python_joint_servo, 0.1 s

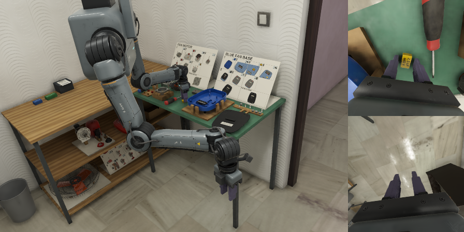R joints 10 10 11 84 56 -100 76, 433 -445 123, 0 0 -100, 58 -82 0, 32. L joints 0 1 50 82 -1 -83 -31, 289 546 23, 0 0 -100, -31 95 0, 40. Torso joints 603. Base. Camera 321 -1218 933, -6 86 -51, 99 0 -11
right.servo_j([0.169, 0.178, 0.187, 1.464, 0.985, -1.742, 1.332])
right.gripper.move(0.032)
left.servo_j([0.007, 0.012, 0.880, 1.433, -0.026, -1.452, -0.541])
left.gripper.move(0.040)
torso.move(0.603)
base.move(0.000, 0.000, 0.000)

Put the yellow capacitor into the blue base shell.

left.servo_j([0.007, 0.011, 0.881, 1.434, -0.027, -1.452, -0.542])
left.gripper.move(0.000)
